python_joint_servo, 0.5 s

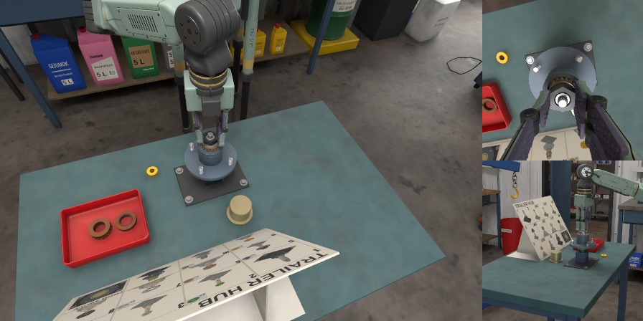R joints 58 110 -70 93 -68 108 -139, 704 -63 176, 0 0 -100, -2 100 0, 29. Torso joints 606. Base. Camera 1107 -88 642, -57 14 -81, 15 99 7
arm.servo_j([1.011, 1.917, -1.214, 1.623, -1.186, 1.886, -2.421])
arm.gripper.move(0.029)
torso.move(0.606)
base.move(0.000, 0.000, 0.000)

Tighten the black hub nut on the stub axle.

arm.servo_j([1.051, 2.033, -1.315, 1.622, -1.085, 1.775, -1.297])
arm.gripper.move(0.018)
